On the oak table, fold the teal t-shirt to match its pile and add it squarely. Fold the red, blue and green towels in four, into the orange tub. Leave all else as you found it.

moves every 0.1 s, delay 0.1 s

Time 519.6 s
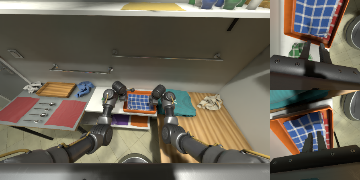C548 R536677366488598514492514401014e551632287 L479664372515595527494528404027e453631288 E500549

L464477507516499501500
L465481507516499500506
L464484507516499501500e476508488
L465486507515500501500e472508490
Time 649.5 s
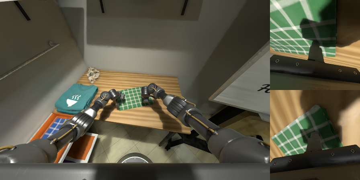C548 R529690385514595528493530405000e559608315 L468690394522583551404510525000e425624300 E500549

R505502501499488500500 L500501476498489497500
R504502501500489500500 L501501477498489497500
R504502501500489500500 L502501477499490497500
R503502501500489499500 L503501476499490497500
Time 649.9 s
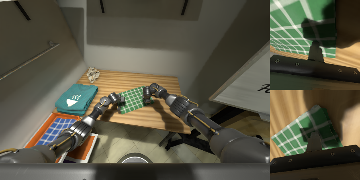C548 R530690385510595530508530405000e563608315 L468690385518583552402514511000e423631290 E500549

R502502501500489499500 L503501477499490497500
R501502502500488500500 L503501477498489496500
R501502502499488500500 L504501477498489496500
R501502502499489500500 L505501477499489497500
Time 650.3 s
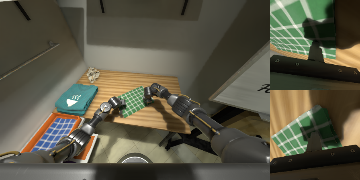C548 R530690386505595531523529407000e566607315 L469690376515583553402519497000e422636281 E500549

R500502502500489499500 L505501478499490497500
R500502501500489499500 L504501478499490497500
R499502501500488500500 L505501478499490497500
R498502501500488500500 L506501478499490497500
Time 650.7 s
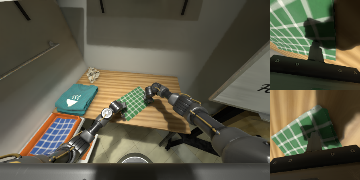C548 R530690386501595532537529412000e567606316 L471690367511583554404523483000e422640273 E500549

R497502501500489500500 L506501478499489497500
R496502501500489500500 L506501479499489497500
R496502501500489500500 L507501479499490496500
R495502501500489500500 L507501479499490496500
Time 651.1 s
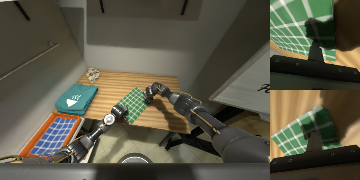C548 R529690387496595532551529419000e568605317 L473690358506584555409527469000e421641268 E500549

R495502501500489500500 L508501480500490497500
R494502501500488500500 L508501481500489497500e494498503
R493502500500488500500 L508501481499489497500e495497505
R493502500500489500500 L508501481499490497500
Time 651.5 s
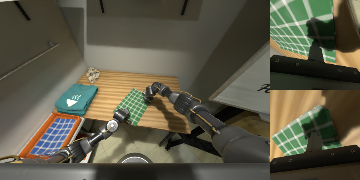C548 R526690387491595531563529428000e567604318 L476690350503583555416532456000e419642267 E500549

R493502499500489500500 L509501481499490497500
R492502499500489500500 L509501481500490497500
R491502499500488500500 L509501482500490497500
R491502498500488500500 L510501482500490497500
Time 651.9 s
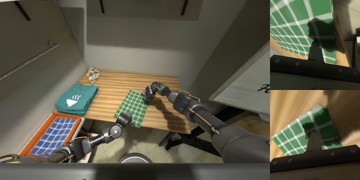C548 R524690387487595530573529438000e566603318 L479690342499584555424535445000e418640270 E500549

R490502497499488500500 L510501483499489497500
R490502497499489500500 L510501484499489497500
R490502497500489500500 L510502484500490497500
R492502497500491500500 L509501487500492497500
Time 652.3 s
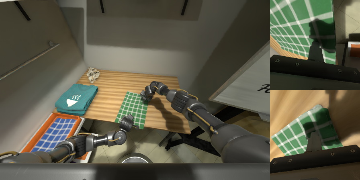C548 R520690387483595527582529451000e563601319 L483690335495584554435538434000e421638276 E500549

R493502498500493500500 L506501490499494498500
hold
hold
L501501500500500500500
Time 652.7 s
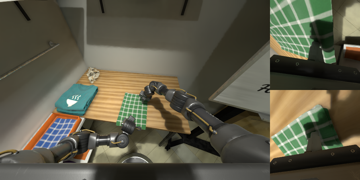C548 R518690386481595526586529457000e561600320 L485690332493584554441540430000e424637281 E500549

hold
hold
hold
R500496499 L500495501
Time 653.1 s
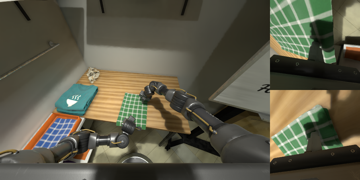C548 R518690386481595526586529457000e561600320 L485690332493584554441540430000e424636281 E500549

R500489499 L500487501
R500481500501502501500 L501480501500500499500
R499478499502504503510 L501478501501499498510e491479532
R499480496504508506508 L498481502502499496508
